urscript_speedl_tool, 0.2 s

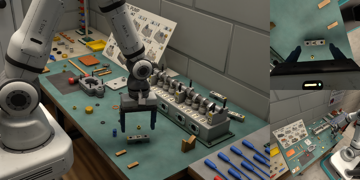R 18 646 916, 0 100 -1, -98 -1 -18, 89. Base. Camera 709, 1 48 88, 100 -1 0

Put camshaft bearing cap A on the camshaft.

speedl(in_tool([0.009, -0.004, 0.094, 0.00, 0.00, 0.02]), a=5)
rq_move(48)
set_base([0.000, 0.000, 0.00])
